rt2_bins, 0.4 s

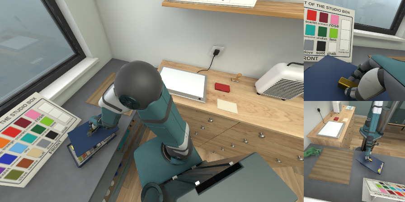R 360 403 87, -10 49 -86, 95 30 6, 13, tips 15 32 125, 22 60 126, 4 61 125. Base. Camera 8 146 710, 54 -22 -81, -37 -93 0

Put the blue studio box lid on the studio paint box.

0 101 145 120 129 127 142 254 128 128 128 128 128 128 128 128 128 128 128 128
